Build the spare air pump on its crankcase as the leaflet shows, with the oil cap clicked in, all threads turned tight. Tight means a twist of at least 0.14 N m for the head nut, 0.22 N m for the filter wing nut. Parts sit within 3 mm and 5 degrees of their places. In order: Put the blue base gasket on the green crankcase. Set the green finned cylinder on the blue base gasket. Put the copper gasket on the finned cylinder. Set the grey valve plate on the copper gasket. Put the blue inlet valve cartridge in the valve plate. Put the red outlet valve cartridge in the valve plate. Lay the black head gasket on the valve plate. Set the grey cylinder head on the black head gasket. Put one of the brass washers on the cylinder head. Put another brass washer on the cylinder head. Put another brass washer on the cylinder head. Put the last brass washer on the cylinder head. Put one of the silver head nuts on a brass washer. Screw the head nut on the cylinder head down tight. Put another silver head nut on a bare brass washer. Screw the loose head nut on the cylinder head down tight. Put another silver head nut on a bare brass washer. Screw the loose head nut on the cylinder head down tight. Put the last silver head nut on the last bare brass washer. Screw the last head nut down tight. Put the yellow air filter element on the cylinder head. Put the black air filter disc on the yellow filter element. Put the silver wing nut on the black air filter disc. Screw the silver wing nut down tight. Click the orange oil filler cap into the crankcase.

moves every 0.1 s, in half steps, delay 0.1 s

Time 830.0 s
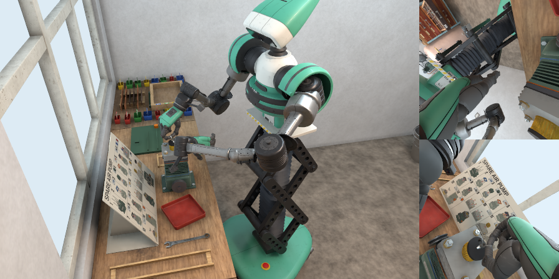C534 R451706556487599502425491435000t518538606i519552607m507545563r490543556l478542551e503708636 L480706551480521596414449494010t569412587i529391620m505384627r482390621l459407604e543665470

R504504502
R503504500500500503500
hold
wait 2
R501500502
R501502502
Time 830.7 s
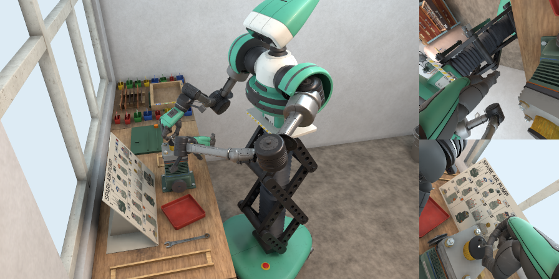C534 R452707556485599501425490435000t518538606i519552607m507545563r490543556l478542551e504708637 L480706551480521596414449494010t569412587i529391620m505384627r482390621l459407604e543665470

hold
R500502500
R500502500
hold
hold
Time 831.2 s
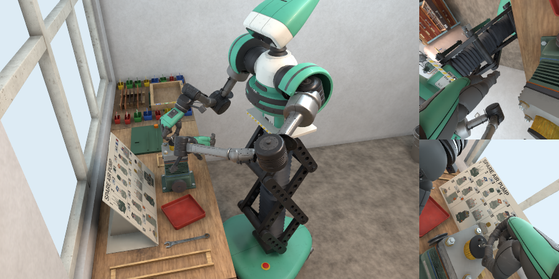C534 R452708556485599501425490435000t518538606i519552607m507545563r490543556l478542551e505708638 L480706551480521596414449494010t569412587i529391620m505384627r482390621l459407604e543665470

hold
R500500500500502500500
R501500502500516500500
R504500502500530500500
R504500502500536500500
R504500502500538500500
R507500503500538500500
